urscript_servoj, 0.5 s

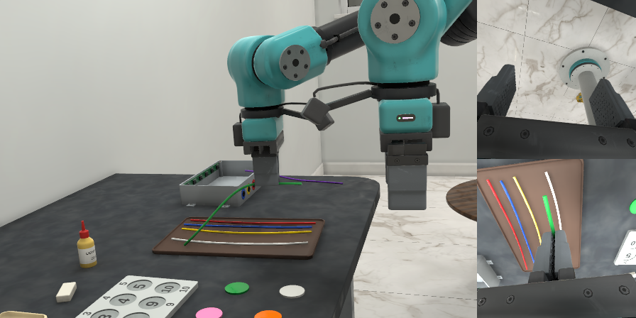R joints -33 80 37 -17 75 -142, 747 187 123, 0 0 -100, -3 100 0, 3. L joints 10 26 114 -31 41 14, 541 409 170, 0 0 -100, 0 -100 0, 94. Camera 573 1047 350, 24 -95 -21, -97 -23 -8
servoj([-0.5780, 1.4021, 0.6480, -0.3007, 1.3040, -2.4861]) # right
rq_move(248) # right
servoj([0.1684, 0.4496, 1.9889, -0.5393, 0.7160, 0.2446]) # left
rq_move(0) # left

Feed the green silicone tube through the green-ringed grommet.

servoj([-0.5049, 1.1431, 1.0093, -0.2979, 1.1847, -1.6609]) # right
rq_move(255) # right
servoj([0.1683, 0.4494, 1.9893, -0.5401, 0.7159, 0.2455]) # left
